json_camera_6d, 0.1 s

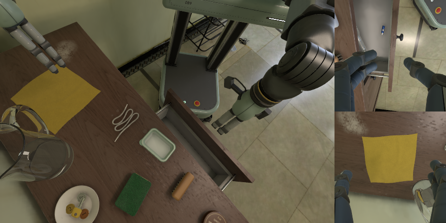R -328 -154 391, -13 36 92, 81 57 -11, 126, tips 0 -75 146, 12 74 147, -12 74 147. L 174 26 475, -20 40 89, 73 -54 41, 45, tips 0 32 145, 12 -30 147, -12 -30 147. Camera 759, 14 -36 -92
{"right": {"position": [-0.328, -0.154, 0.391], "rotation": [0.570, -0.736, 0.364, 0.812, 0.574, -0.111], "gripper": 0.126, "thumb": [0.000, -0.075, 0.146], "index": [0.012, 0.074, 0.147], "middle": [-0.012, 0.074, 0.147]}, "left": {"position": [0.174, 0.026, 0.475], "rotation": [-0.650, -0.737, 0.187, 0.733, -0.542, 0.411], "gripper": 0.045, "thumb": [0.000, 0.032, 0.145], "index": [0.012, -0.030, 0.147], "middle": [-0.012, -0.030, 0.147]}}

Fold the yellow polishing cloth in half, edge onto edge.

{"right": {"position": [-0.331, -0.145, 0.417], "rotation": [0.570, -0.736, 0.364, 0.812, 0.574, -0.111], "gripper": 0.126, "thumb": [0.000, -0.075, 0.146], "index": [0.012, 0.074, 0.147], "middle": [-0.012, 0.074, 0.147]}, "left": {"position": [0.171, 0.036, 0.500], "rotation": [-0.650, -0.737, 0.187, 0.733, -0.542, 0.411], "gripper": 0.045, "thumb": [0.000, 0.032, 0.146], "index": [0.012, -0.031, 0.147], "middle": [-0.012, -0.031, 0.147]}}
